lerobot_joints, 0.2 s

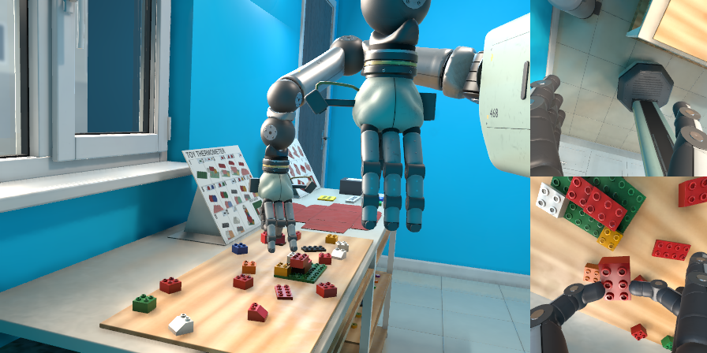R joints 104 32 -123 99 -63 7 45, 540 -197 108, 1 0 -100, -35 94 0, 25, tips 0 -24 130, 23 86 142, 0 19 130, -23 78 145. L joints 139 58 -126 133 -79 22 -111, 395 290 279, 0 0 -100, 0 -100 0, 126, tips 0 76 145, 23 -74 147, 0 -74 147, -23 -74 147. Torso joints 745. Base. Camera 501 863 373, 6 -99 -12, -100 -6 5
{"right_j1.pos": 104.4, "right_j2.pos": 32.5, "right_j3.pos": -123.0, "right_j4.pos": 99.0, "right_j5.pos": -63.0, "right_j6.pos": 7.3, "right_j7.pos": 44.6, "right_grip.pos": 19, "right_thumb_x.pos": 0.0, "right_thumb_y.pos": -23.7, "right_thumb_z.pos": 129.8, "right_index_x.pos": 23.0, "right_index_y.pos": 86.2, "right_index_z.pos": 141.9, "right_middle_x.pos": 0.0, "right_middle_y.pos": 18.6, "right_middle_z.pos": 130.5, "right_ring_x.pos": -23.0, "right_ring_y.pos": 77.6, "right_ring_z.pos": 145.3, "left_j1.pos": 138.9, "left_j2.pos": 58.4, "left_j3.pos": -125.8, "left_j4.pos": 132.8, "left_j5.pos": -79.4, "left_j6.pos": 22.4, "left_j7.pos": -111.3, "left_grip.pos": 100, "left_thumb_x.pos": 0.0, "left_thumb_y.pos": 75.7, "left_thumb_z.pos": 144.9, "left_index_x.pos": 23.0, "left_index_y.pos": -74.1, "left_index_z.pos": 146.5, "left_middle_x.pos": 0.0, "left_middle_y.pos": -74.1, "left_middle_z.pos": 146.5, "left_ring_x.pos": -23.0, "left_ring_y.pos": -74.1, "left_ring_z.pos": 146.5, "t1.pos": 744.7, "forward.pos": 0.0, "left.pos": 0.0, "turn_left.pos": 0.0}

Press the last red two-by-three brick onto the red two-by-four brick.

{"right_j1.pos": 107.0, "right_j2.pos": 37.6, "right_j3.pos": -126.2, "right_j4.pos": 105.6, "right_j5.pos": -61.8, "right_j6.pos": 5.9, "right_j7.pos": 26.8, "right_grip.pos": 8, "right_thumb_x.pos": 0.0, "right_thumb_y.pos": -3.7, "right_thumb_z.pos": 117.5, "right_index_x.pos": 23.0, "right_index_y.pos": 88.8, "right_index_z.pos": 140.1, "right_middle_x.pos": 0.0, "right_middle_y.pos": -10.6, "right_middle_z.pos": 110.5, "right_ring_x.pos": -23.0, "right_ring_y.pos": 77.2, "right_ring_z.pos": 145.5, "left_j1.pos": 138.9, "left_j2.pos": 58.4, "left_j3.pos": -125.8, "left_j4.pos": 132.8, "left_j5.pos": -79.4, "left_j6.pos": 22.3, "left_j7.pos": -111.2, "left_grip.pos": 100, "left_thumb_x.pos": 0.0, "left_thumb_y.pos": 75.8, "left_thumb_z.pos": 144.9, "left_index_x.pos": 23.0, "left_index_y.pos": -74.1, "left_index_z.pos": 146.5, "left_middle_x.pos": 0.0, "left_middle_y.pos": -74.1, "left_middle_z.pos": 146.5, "left_ring_x.pos": -23.0, "left_ring_y.pos": -74.1, "left_ring_z.pos": 146.5, "t1.pos": 744.7, "forward.pos": 0.1, "left.pos": 0.0, "turn_left.pos": 0.0}
